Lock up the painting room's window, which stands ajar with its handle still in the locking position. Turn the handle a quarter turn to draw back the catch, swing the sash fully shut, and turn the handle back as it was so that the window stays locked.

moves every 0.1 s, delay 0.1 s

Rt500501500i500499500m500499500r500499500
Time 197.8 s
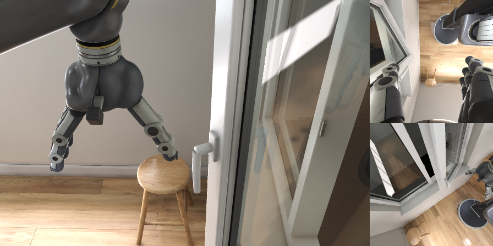C538 R467612375500600500400500503152t500408676i530590678m500590678r470590678e380580347

R501502503499497499500t500509500i500491500m500491500r500491500
R503505508498493498500t500512500i500488500m500488500r500488500
R505509513497489497500t500510499i500489499m500489499r500489499
R507512517496486496500t500508499i500490499m500490499r500490499
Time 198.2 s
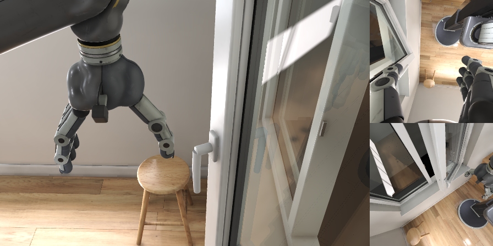C538 R468614377502600498400502495138t500418677i530579679m500579679r470579679e380580347

R508514518495484495500t500507500i500489500m500489500r500489500
R508514518495483495500t500507500i500488500m500488500r500488500
R508513517495483494500t500507500i500488500m500488500r500488500
R508514515495483494500t500508499i500488500m500488500r500488500
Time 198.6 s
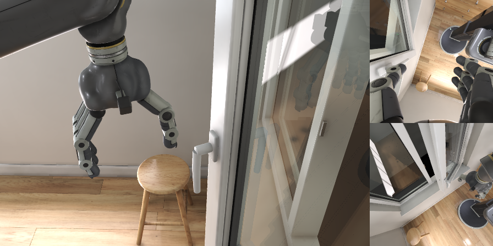C538 R472620385510599492405507470116t500426676i530565678m500565678r470565678e381580347

R508514514495483495500t500508499i500488500m500488500r500488500
R508514514495483495500t500509500i500488500m500488500r500488500
R508514513495483495500t500510500i500488500m500488500r500488500
R508514512495483494500t500511500i500488500m500488500r500488500
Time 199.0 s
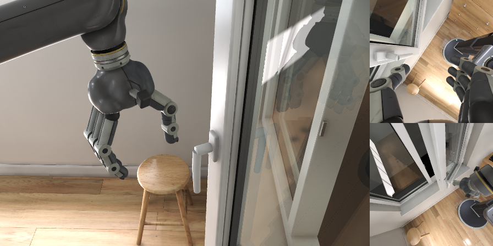C538 R475626390519597488415510448095t500434676i530553678m500553678r470553678e380580348

R507514511496483494500t500511500i500488500m500488500r500488500
R507514510496483495500t500511500i500488500m500488500r500488500
R508515508495483495500t500511500i500488500m500488500r500488500
R509515508495483495500t500512500i500495500m500495500r500495500
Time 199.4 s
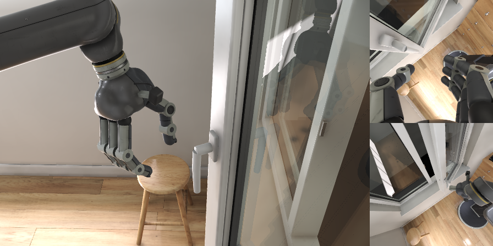C538 R479632395530595487433512427069t500446676i530538678m500538678r470538678e379580347

R509514507495483495500t500512500i500495500m500495500r500495500
R509514506495483494500t500512500i500497500m500497500r500497500
R508515505496483494500t500512500
R508515504496483495500t500504499i500497499m500497499r500497499
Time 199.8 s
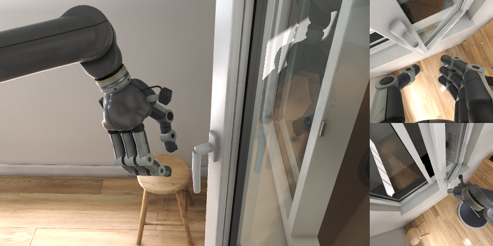C538 R484640399542590490459509409045t500461676i530530678m500530678r470530678e377581346

R509515503495483495500t500513496i500492498m500492498r500492498
R509515502495483495500t500503499i500499500m500499500r500499500
R508514501496485495500t500511497i500496499m500496499r500496499
R506511500497487496500t500499502i500504501m500504501r500504501
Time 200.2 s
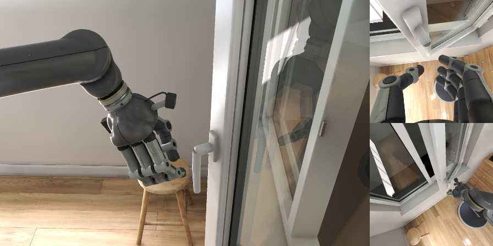C538 R488647400550586495484503401032t500470674i530526677m500526677r470526677e375581345

R505508500497490497500
R504506500498493498500
R502504500499496499500
hold
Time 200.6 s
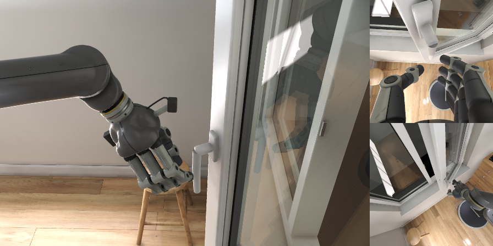C538 R490650400554584499498500400036t500469676i530529678m500529678r470529678e373581343

hold
hold
R502501500500500499500
R507508500500500496500
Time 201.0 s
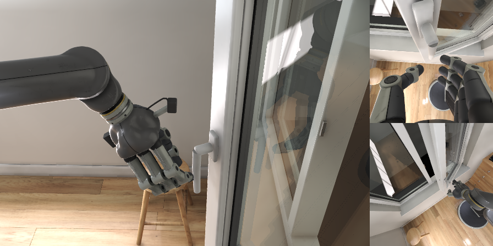C538 R490650400555584499499500400036t500469676i530529678m500529678r470529678e373581343

R512515500500501493500t500505500i500496500m500496500r500496500
R515518500500501491500
R516518500500500491500t500505500i500496500m500496500r500496500
R512514499500500493500t500505500i500496500m500496500r500496500
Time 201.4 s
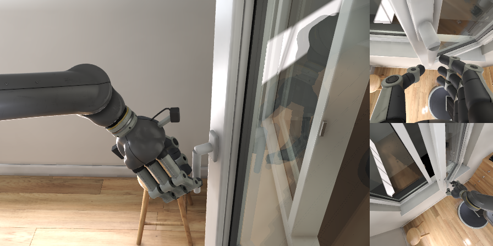C538 R495656400562579499498500400031t500472676i530526678m500526678r470526678e374581344

R508509500500500495500t500505500i500496500m500496500r500496500
R504505500500499497500t500505500i500496500m500496500r500496500
R502503500t500505500i500496500m500496500r500496500
R501501499500500499500t500505500i500496500m500496500r500496500
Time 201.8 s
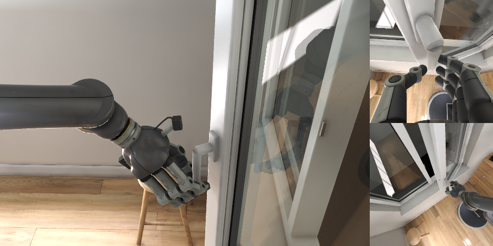C538 R500660400568573499499500400019t500478676i530521678m500521678r470521678e376581346

Rt500505500i500496500m500496500r500496500
Rt500500499i500496500m500496500r500496500
Rt500499499i500496500m500496500r500496500
R500500499i500496500m500495500r500496500
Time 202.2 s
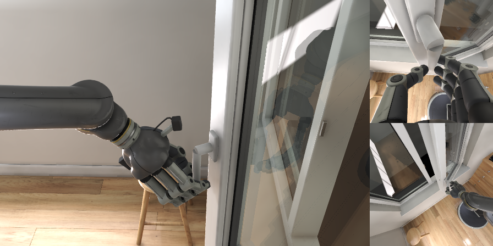C538 R500660400568573499499500400013t500481676i530517678m500517678r470517678e376581346

Ri500496500m500501500r500496500
Ri500496500r500496500
Ri500495500r500495500
Rt500499500i500495500r500495500
